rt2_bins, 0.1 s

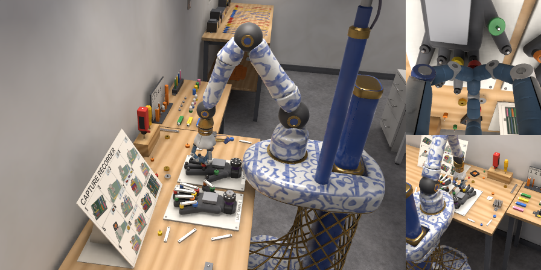R 391 2 80, 0 0 -100, 39 92 0, 0, tips 0 -7 132, 7 3 132, -6 4 132. Base. Camera 192 1242 1013, 14 -83 -54, -98 -18 3

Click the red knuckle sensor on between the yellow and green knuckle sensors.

0 129 127 126 127 124 128 255 128 128 128 128 128 128 128 128 128 128 128 128
